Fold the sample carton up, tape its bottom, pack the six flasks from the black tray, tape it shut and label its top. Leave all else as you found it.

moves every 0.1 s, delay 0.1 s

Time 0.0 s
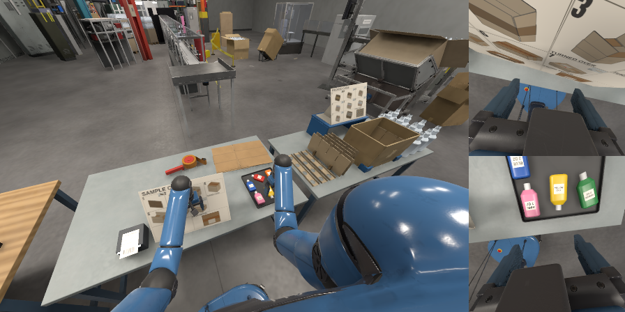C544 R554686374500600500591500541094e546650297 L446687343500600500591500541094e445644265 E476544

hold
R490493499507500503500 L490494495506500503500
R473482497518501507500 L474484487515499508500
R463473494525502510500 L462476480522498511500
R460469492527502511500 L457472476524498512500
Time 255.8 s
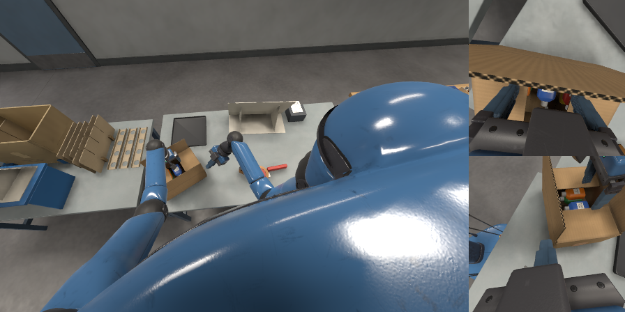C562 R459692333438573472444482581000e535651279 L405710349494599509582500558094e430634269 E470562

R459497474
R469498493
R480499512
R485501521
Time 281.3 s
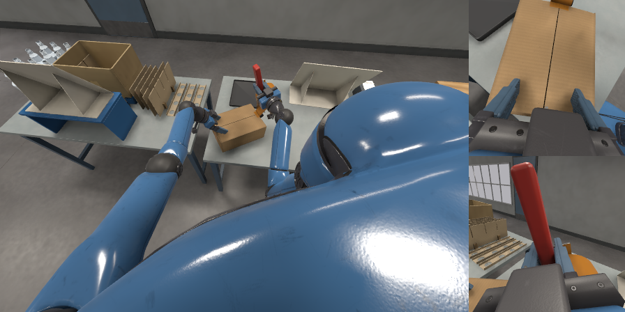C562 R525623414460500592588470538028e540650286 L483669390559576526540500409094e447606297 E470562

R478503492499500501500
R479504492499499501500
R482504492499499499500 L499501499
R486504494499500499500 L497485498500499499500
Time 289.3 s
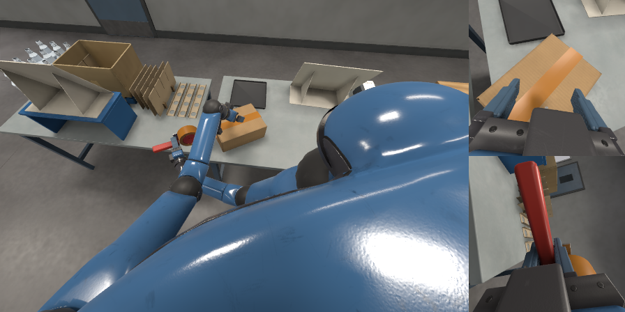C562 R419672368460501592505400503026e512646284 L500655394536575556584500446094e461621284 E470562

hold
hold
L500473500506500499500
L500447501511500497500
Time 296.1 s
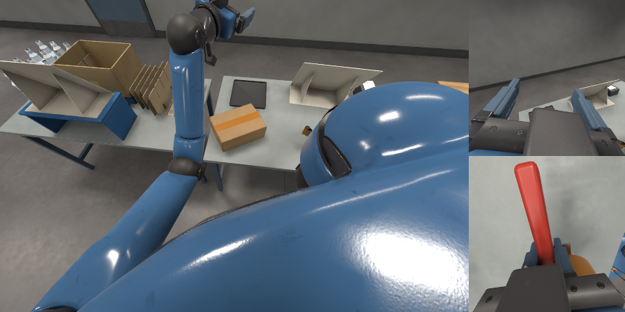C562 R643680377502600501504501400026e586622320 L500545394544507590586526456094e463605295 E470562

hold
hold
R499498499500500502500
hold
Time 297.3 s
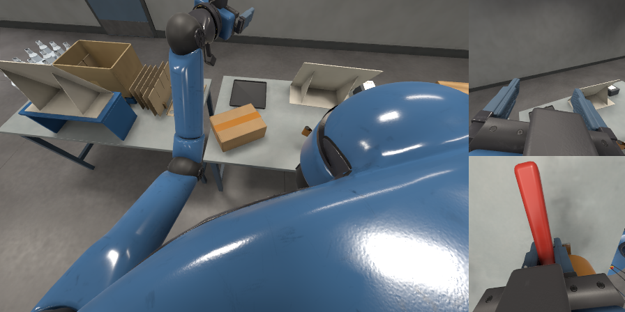C562 R643682377500600500504500400026e587620321 L500545395544507590586526456094e463605295 E470562

R499525499 L500499499
R499524500
R499523500
R499521500
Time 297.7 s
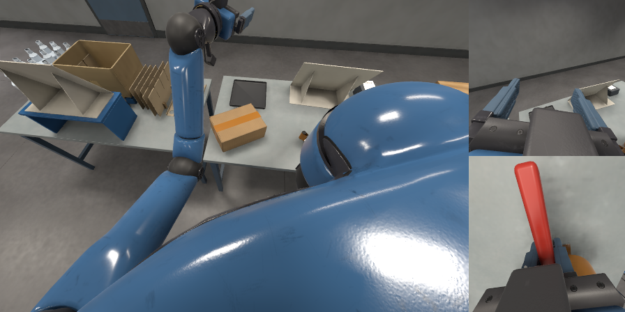C562 R643694377500600499504499400026e588618322 L500545395544507590586526456094e463605295 E470562

R499512499
hold
hold
hold
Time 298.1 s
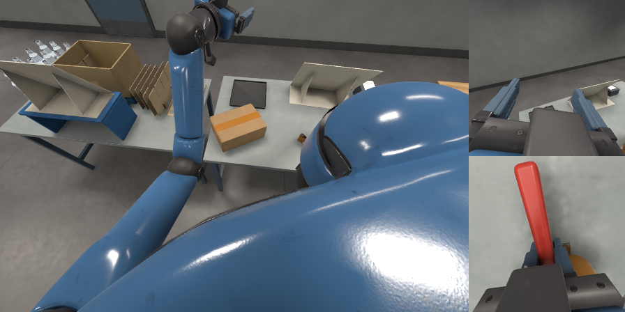C562 R643697377500600500504500400026e589617323 L500545395544507590586526456094e463605295 E470562

R499500500500500500530
hold
hold
R500500499
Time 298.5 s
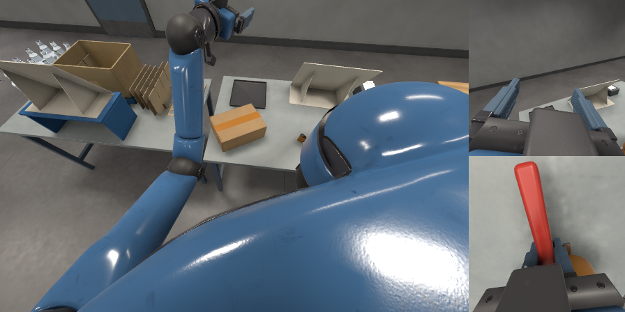C562 R643697377500600500504500400038e589617323 L500545395544507590586526456094e463605295 E470562

hold
hold
R500497500
R500483500
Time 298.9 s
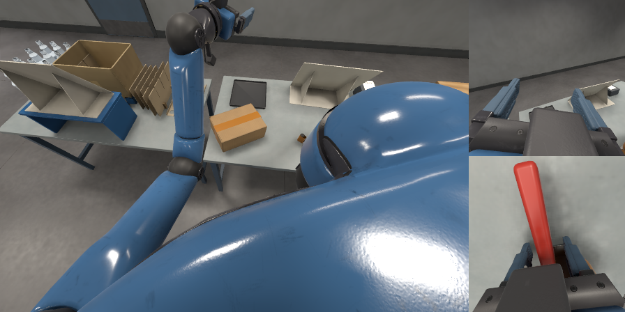C562 R643697377500600500504500400056e589617323 L500545395544507590586526456094e463605295 E470562

R500468500
R499461499
R499462499
R500477499
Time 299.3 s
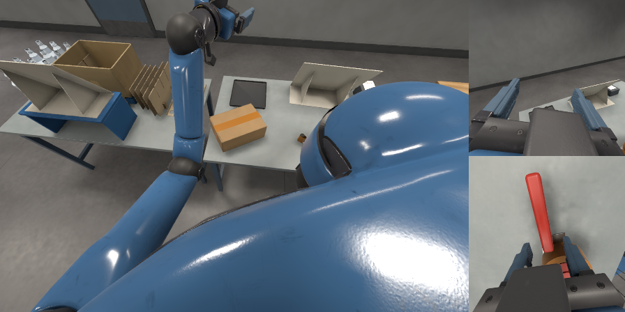C562 R643682377500600500504500400056e587621320 L500545395544507590586526456094e463605296 E470562

R500492500
hold
hold
hold
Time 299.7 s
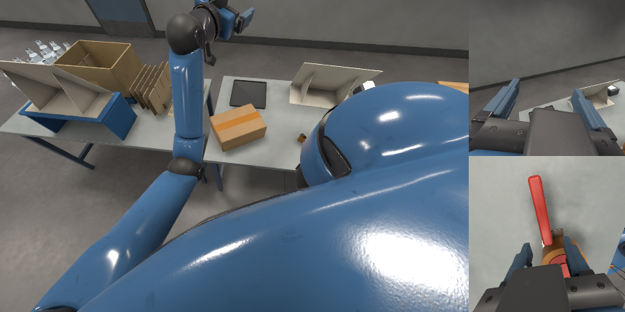C562 R643680377500600500504500400056e587620320 L500545395544507590586526456094e463605295 E470562

hold
R500500500
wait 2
R497488506507499494500 L483514488499495498500
R492476512513498488500 L466528475498491497500
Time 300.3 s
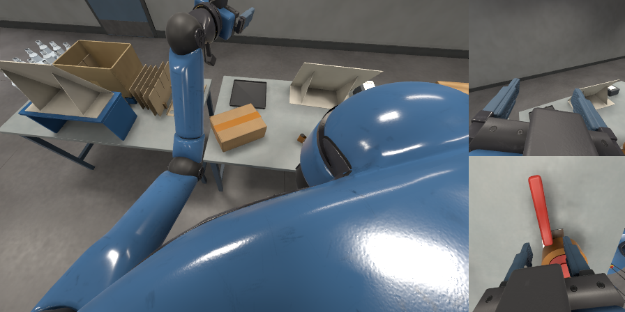C562 R643679377501600501504501400056e585623319 L499545394543507590587525457094e462608294 E470562

R479474509515496486500 L458534469497489497500
R466476504514495487500 L457532469497489497500
R456478501514492487500 L457534470497489497500
R449478502515487486500 L457536470497488497500
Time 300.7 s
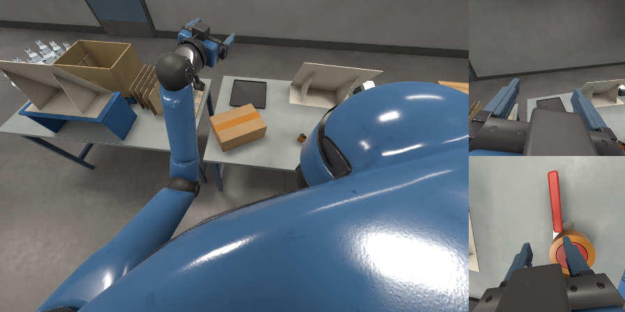C562 R633668381520595523513521403056e569638308 L481560381528509595594519470094e456625282 E470562

R444477504515483485500 L457537469497487497500
R442475506515480483500 L456537467497487497500
R440475506514479484500 L455537467497488497500
R438477504512479486500 L455537467497488497500
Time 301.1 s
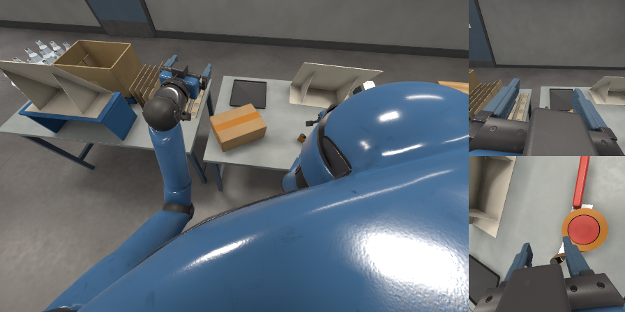C562 R608658383531581550544535417056e550648291 L462576367511512599598514487094e450638264 E470562

R437481502511480487500 L455537467496487497500
R436484501509480489500 L455538467496487497500
R435486500508479490500 L456538467497488497500
R435488498507479491500 L456537466497488497500
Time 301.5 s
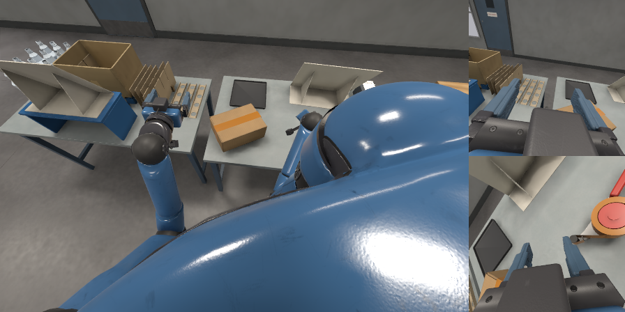C562 R580650384527566570572534440056e540651276 L443593353494517598599509505094e445647244 E470562

R434490496507479492500 L456537466497487497500
R433491495507478493500 L456537466497487497500
R433493494506477493500 L456537466497487497500
R433494492506477493500 L456537467497488497500
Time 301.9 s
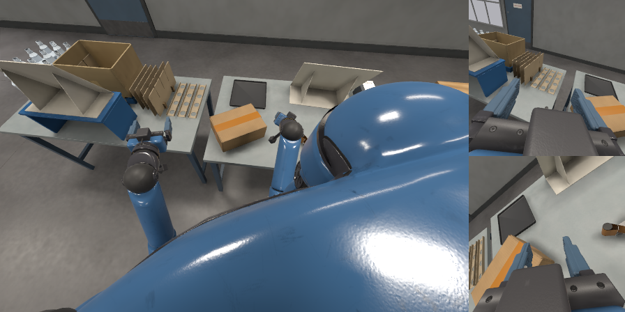C562 R552646382510556582591529469056e538650263 L423609338476522595597505523094e445651222 E470562

R432495490506477494500 L456538467497488497500
R432496488507477494500 L457538466496487497500
R433496487508477493500 L457537466496487497500
R433496485508477493500 L456537466497487497500
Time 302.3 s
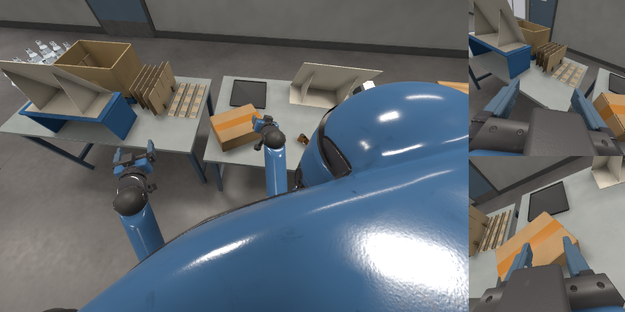C562 R522644378487548587598520504056e542649255 L404626323461528588591502540094e451650205 E470562

R435497484511476492500 L457538465497488497500
R438499485515475490500 L457538465497488497500
R455500489513482492500 L468527475498490498500
R480500495507492497500 L486512489
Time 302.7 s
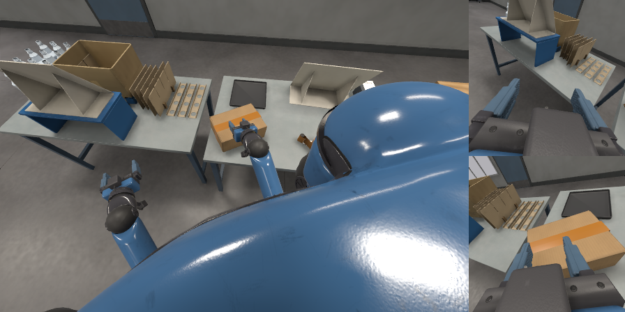C562 R496643371463537586592503538056e548648253 L385642308448534578583499556094e459648199 E470562

hold
R500500500500499500500
hold
hold
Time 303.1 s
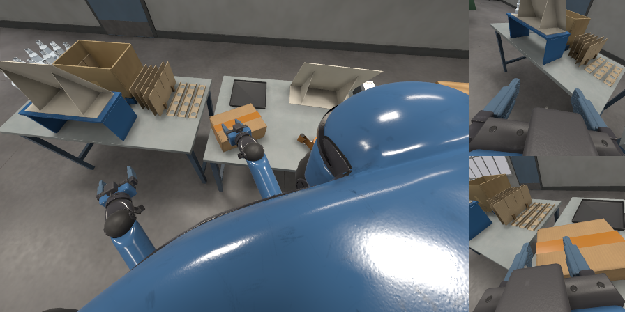C562 R493643371461534585591500542056e548648252 L384643307446534577582500558094e459648199 E470562

hold
hold
L500500501
hold
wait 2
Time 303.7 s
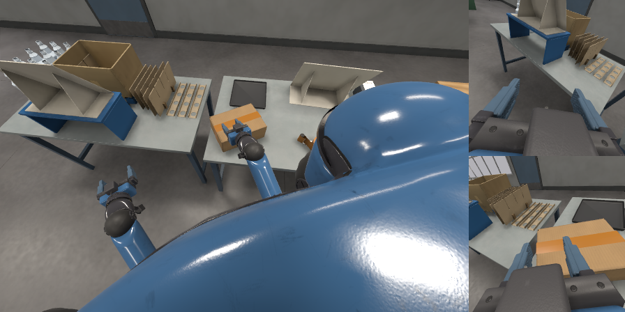C562 R493643371460534585591500542056e548648252 L384643307446534577582500558094e459648199 E470562

B501500502
B504503506
B509506512
B514509518
B518512523
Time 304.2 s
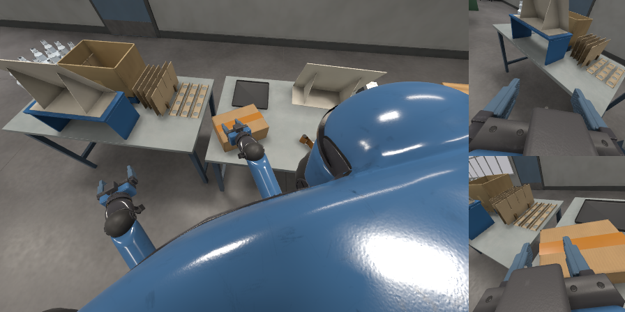C562 R493643371460534585591500542056e546648253 L383643307446534577582500558094e457648200 E470562

L498501502 B521515529
B525518535
B528521539
B531523543
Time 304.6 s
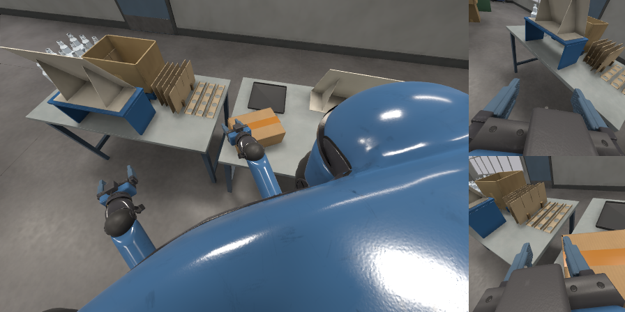C562 R493643371460534585591500542056e546648254 L383643307446534577582500558094e457648200 E470562

B534525548
B537527552
B539528554
B540530557
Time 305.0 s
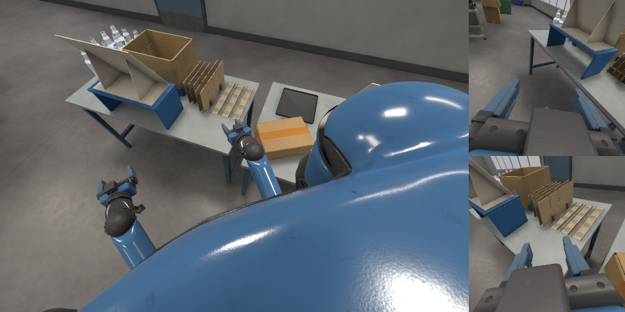C562 R493643371460534585591500542056e545648254 L383643307446534577582500558094e456648200 E470562

B541531559
B542532560
B543532560
B543532560
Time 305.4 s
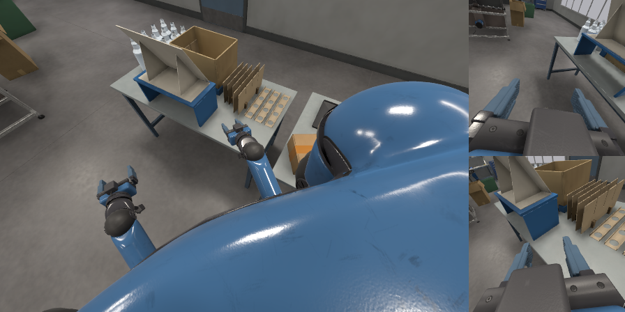C562 R493643371460534585591500542056e545648254 L383643307446534577582500558094e456648200 E470562

B542531559
B541531559
B540530557
B539529554
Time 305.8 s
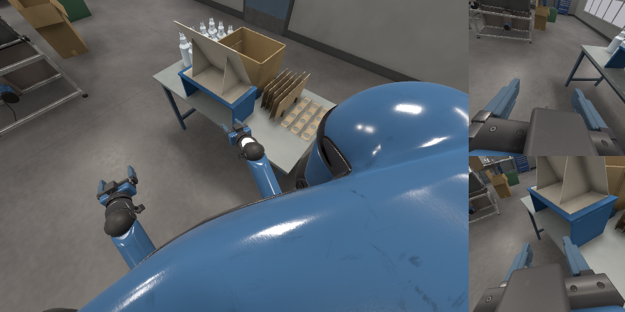C562 R493643371460534585591500542056e545648254 L384643307446534577582500558094e457648199 E470562

B537527551
B534525548
L501499499 B531523544
B528520539
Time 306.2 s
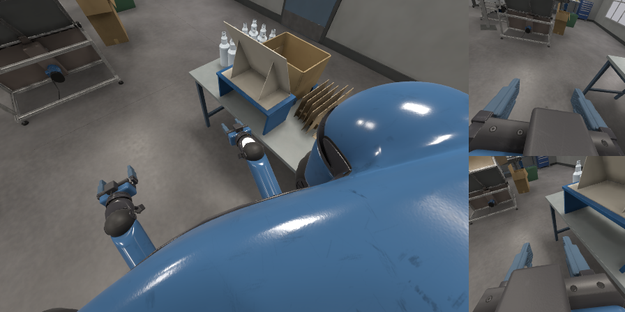C562 R493643371461534585591500542056e547648253 L384643307446534577582500558094e458648199 E470562

B525517535
B521515530
B517512524
B513509518
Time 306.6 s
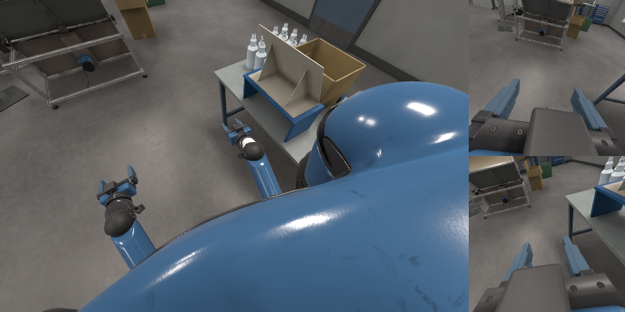C562 R493643371461534585591500542056e548648253 L384643307446534577582500558094e458648199 E470562

B509506512
B504503506
hold
hold
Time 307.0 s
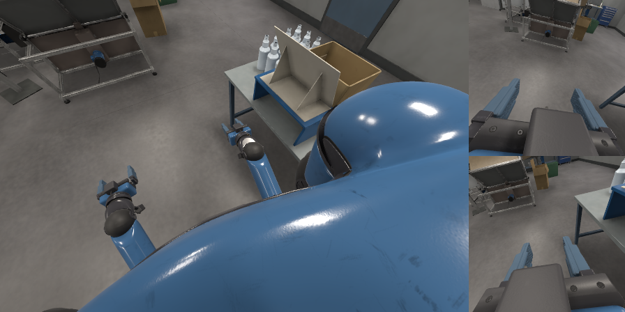C562 R493643371461534585591500542056e549648252 L384643307446534577582499558094e459648199 E470562

hold
hold
hold
E502497
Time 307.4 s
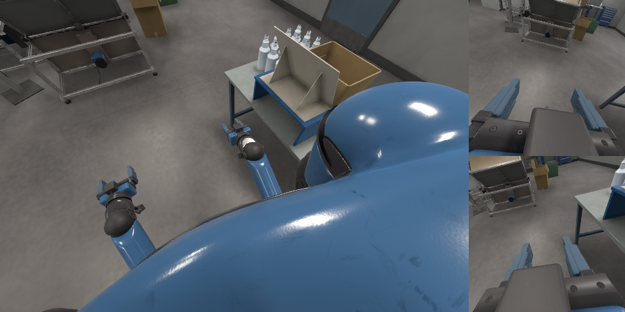C562 R493643371460534585591500542056e548648252 L384643307446534577582500558094e459648199 E470562

E516479
E538451
E558425
E564416
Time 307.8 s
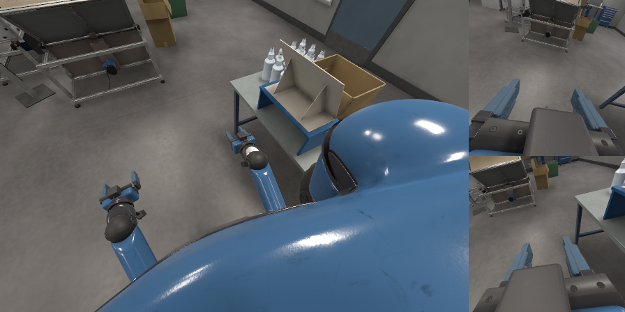C555 R505645369468534589594500533056e550650245 L391645315453534582587500550094e455650201 E475555

E554429
hold
hold
hold
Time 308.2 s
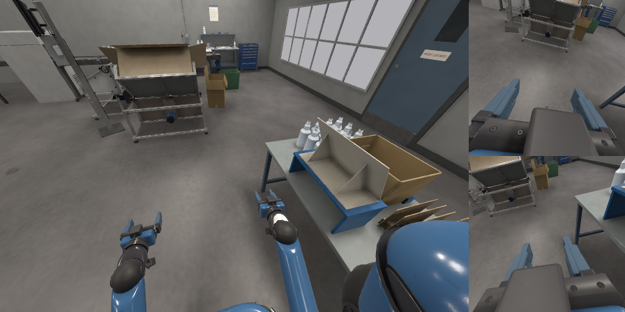C539 R534650360488534593599500513056e551656230 L411651333472534590595500530094e450656207 E487539

hold
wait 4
B501500500
B503500500
B505500500
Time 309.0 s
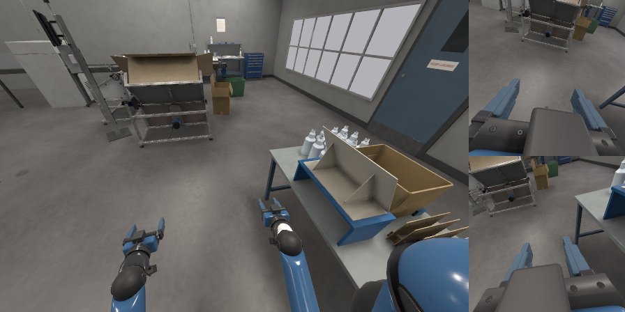C538 R535650360489534593599500512056e551656230 L412651333472534590596500529094e450656208 E488538

B506500500
B508500500
B510500500
B512500500
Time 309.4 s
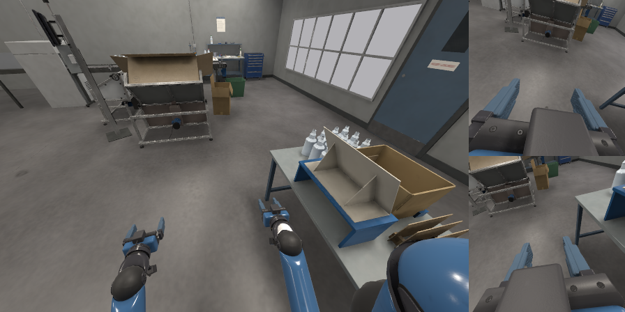C538 R535650360489534593599500512056e551656231 L412651333472534590596500529094e450656208 E488538

B513499500
B514499500
B516500500
B518500500
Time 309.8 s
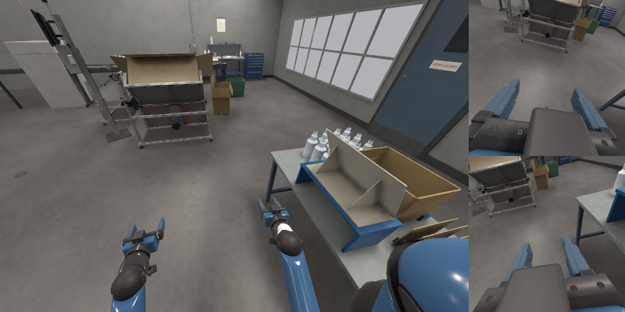C538 R535651360489534593599500512056e551656231 L412651333472534590596500529094e449656209 E488538

B520500500
B521500500
B523500500
B524499500
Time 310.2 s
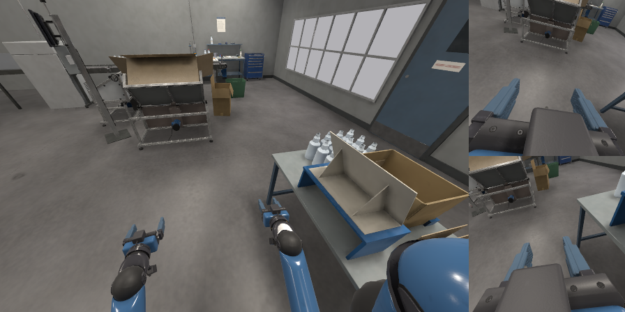C538 R535650360489534593599500512056e551656231 L412651333472534590596500529094e450656209 E488538

B525499500
B527500500
B529500499
B530500499
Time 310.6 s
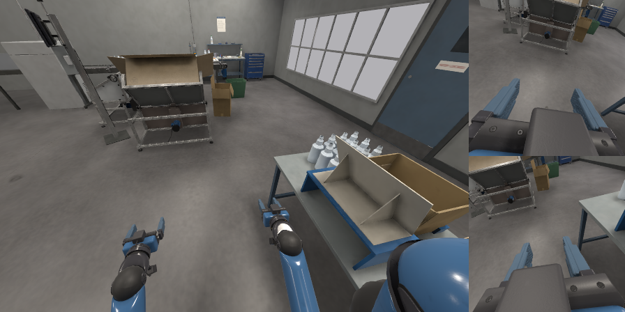C538 R535650360489534593599500512056e551656232 L412651333472534590596500529094e449656210 E488538

B531499500
B532499500
B533499500
B535500500
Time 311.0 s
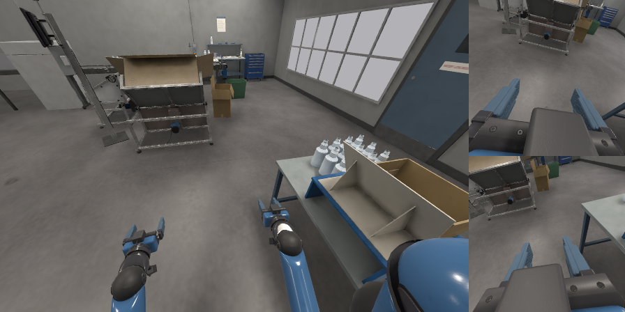C538 R535651360489534593599500512056e551656232 L412651333472534590596500529094e449656209 E488538

B536500500
B537500500
B538499500
B539499500
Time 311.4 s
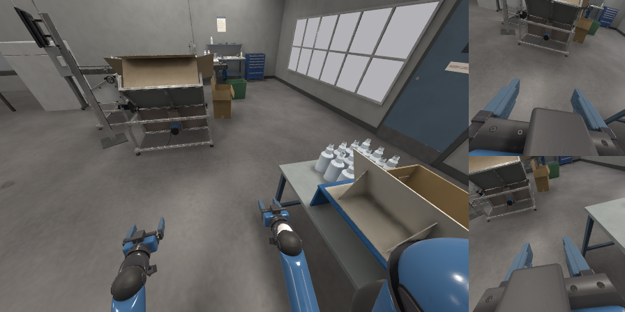C538 R536650360489534593599500512056e551656232 L412651333472534590596500529094e450656210 E488538

B540499500
B541500499
B542500499
B543500500
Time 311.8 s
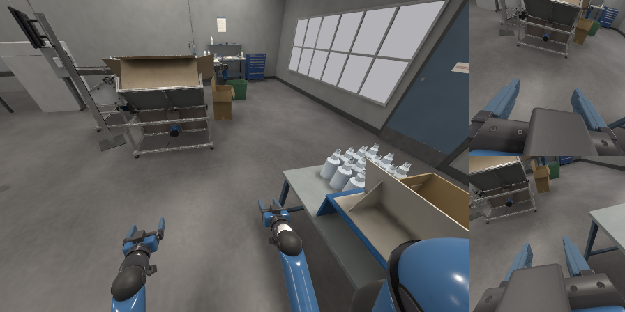C538 R535651360489534593599500512056e551656232 L412651333472534590596500529094e449656210 E488538

B543499500
B544499500
B545499500
B545499500
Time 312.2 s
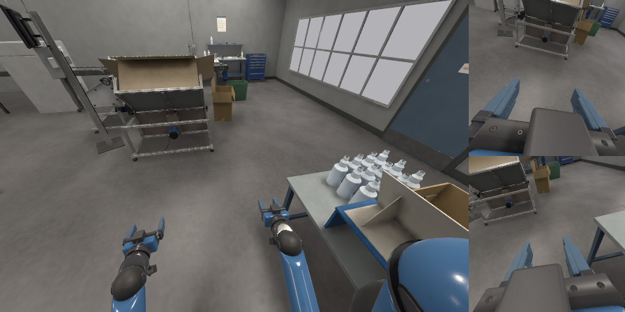C538 R535650360489534593599500512056e551656232 L412651333472534590596500529094e449656210 E488538

B545499500
B546500500
B547500499
B547499499
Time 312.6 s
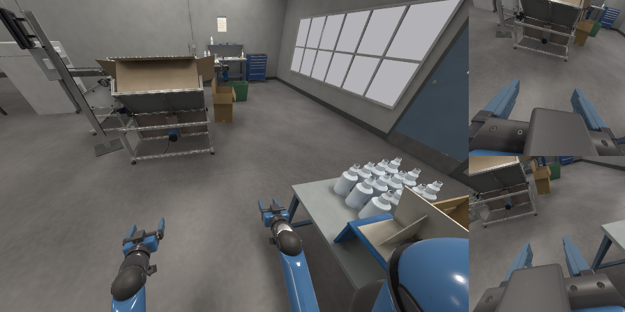C538 R535650360489534593599500512056e551656232 L412651333472534590596500529094e449656210 E488538

B547499500
B547499500
B548499500
B548500500
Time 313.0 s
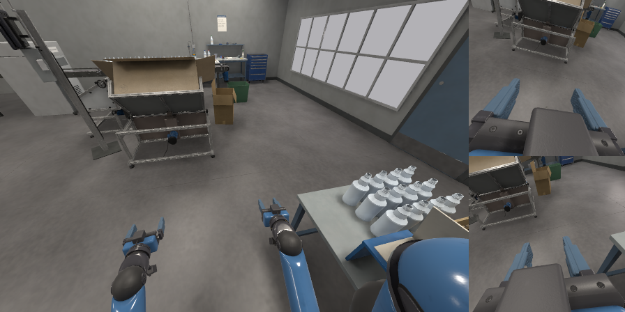C538 R535651360489534593599500512056e551656232 L412651333472534590596500529094e449656210 E488538

B548500500
B548499500
B547499500
B547499499
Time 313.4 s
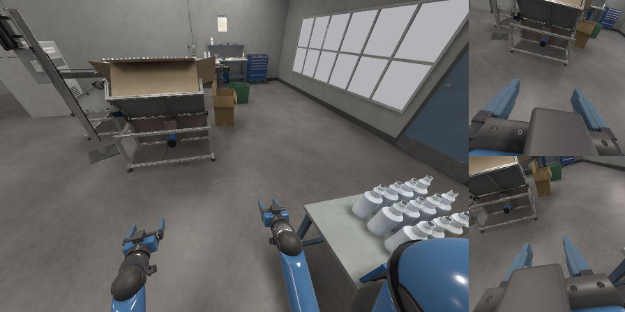C538 R536650360489534593599500512056e551656232 L412651333472534590596500529094e449656210 E488538

B547499499
B547499500
B547500500
B546500500
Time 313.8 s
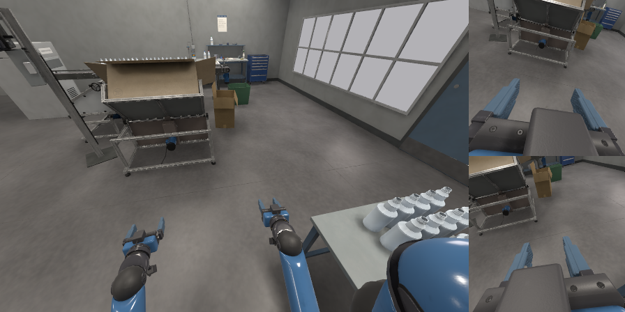C538 R535651360489534593599500512056e551656232 L412651333472534590596500529094e449656210 E488538

B546500500
B545499500
B545499499
B544499499
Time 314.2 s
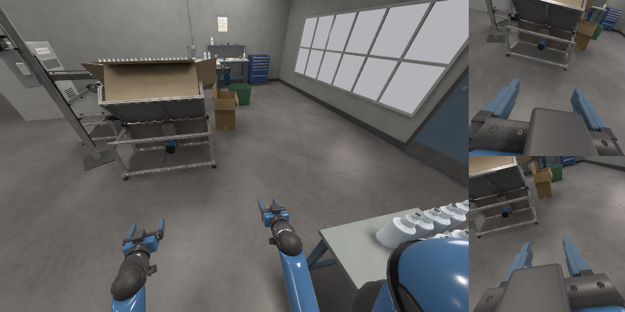C538 R536650360489534593599500512056e551656232 L412651333472534590596500529094e449656210 E488538

B543499500
B542499500
B542500500
B541500500
